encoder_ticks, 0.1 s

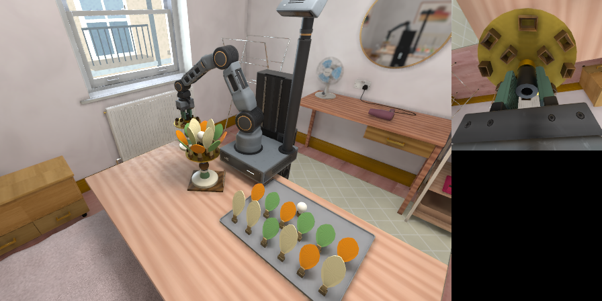R joints 77 20 107 -1 54 -164, 159 -418 1020, -1 1 -100, 100 -4 -1, 29. Torso joints 533. Base. Camera 859 657 1573, -58 -61 -54, -72 70 -1
2918,2273,3265,2041,2661,184,29,533,0,0,2048

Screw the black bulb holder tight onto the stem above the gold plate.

2919,2273,3264,2042,2662,249,0,533,0,0,2048
